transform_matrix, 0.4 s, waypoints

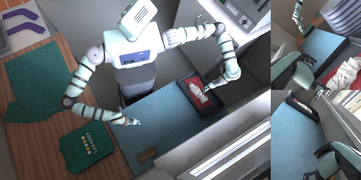R 431 -91 128, 0 0 -100, 34 94 0, 52, tips 13 7 104, 18 72 105, 4 72 106. L 312 480 172, 0 0 -100, -30 96 0, 72, tips 13 3 104, 18 -82 105, 3 -81 105. Base. Camera 598 -80 1258, -33 4 -94, 21 98 -3
right matrix: -0.939 0.345 0.000 0.431 0.345 0.939 -0.001 -0.091 0.000 -0.002 -1.000 0.128; gripper: 0.052; thumb: 0.013 0.007 0.104; index: 0.018 0.072 0.105; middle: 0.004 0.072 0.106
left matrix: -0.955 -0.296 0.001 0.312 -0.296 0.955 -0.002 0.480 -0.001 -0.002 -1.000 0.172; gripper: 0.072; thumb: 0.013 0.003 0.104; index: 0.018 -0.082 0.105; middle: 0.003 -0.081 0.105
base: 0.000 0.000 0.000

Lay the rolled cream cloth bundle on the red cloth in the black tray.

done
